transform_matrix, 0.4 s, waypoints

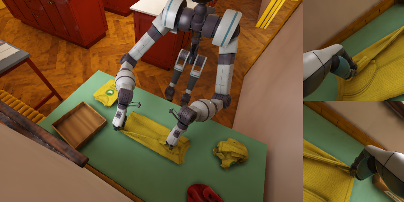R 837 -168 39, 1 0 -100, 100 0 1, 0, tips 21 50 153, 30 61 154, 5 63 155. L 775 174 43, 1 0 -100, -100 0 -1, 0, tips 21 -46 154, 31 -63 155, 6 -61 155. Base. Camera 1123 200 974, -51 -26 -82, -49 87 2
right matrix: -0.002 1.000 0.009 0.837 1.000 0.002 0.003 -0.168 0.003 0.009 -1.000 0.039; gripper: 0.000; thumb: 0.021 0.050 0.153; index: 0.030 0.061 0.154; middle: 0.005 0.063 0.155
left matrix: 0.000 -1.000 0.008 0.775 -1.000 0.000 -0.001 0.174 0.001 -0.008 -1.000 0.043; gripper: 0.000; thumb: 0.021 -0.046 0.154; index: 0.031 -0.063 0.155; middle: 0.006 -0.061 0.155
base: 0.000 0.000 0.000

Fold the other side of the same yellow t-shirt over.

right matrix: 0.000 1.000 0.000 0.834 1.000 0.000 0.000 -0.168 0.000 0.000 -1.000 0.037; thumb: 0.022 0.047 0.152; index: 0.030 0.066 0.155; middle: 0.006 0.071 0.154
left matrix: 0.000 -1.000 0.000 0.770 -1.000 0.000 0.000 0.174 0.000 0.000 -1.000 0.042; thumb: 0.022 -0.048 0.151; index: 0.030 -0.069 0.154; middle: 0.006 -0.069 0.154
